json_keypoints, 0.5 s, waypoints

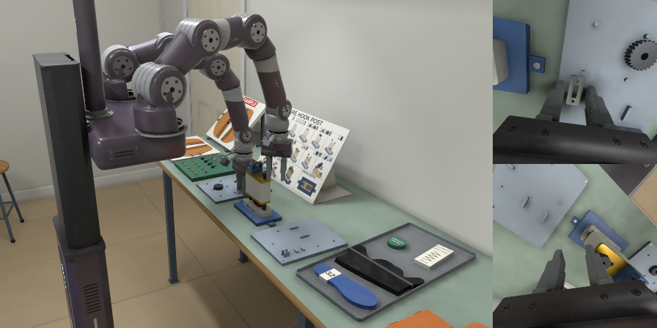R 464 -91 171, -1 0 -100, -75 66 1, 35. L 473 150 24, 0 1 -100, -1 100 1, 36. Base. Camera -273 -1250 742, 44 82 -36, 88 -47 1
{"right": {"points": [465.5, -90.7, 291.1, 485.0, -108.9, 171.0, 443.7, -72.9, 171.3]}, "left": {"points": [473.2, 149.5, 144.2, 472.8, 178.2, 24.4, 473.3, 122.7, 24.0]}, "base": [0.0, 0.0, 0.000]}

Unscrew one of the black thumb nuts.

{"right": {"points": [480.9, -57.2, 290.8, 501.1, -75.6, 170.7, 459.9, -38.9, 170.9]}, "left": {"points": [473.5, 149.7, 142.4, 472.7, 178.3, 22.5, 473.5, 122.2, 22.2]}, "base": [-0.3, 0.2, 0.000]}
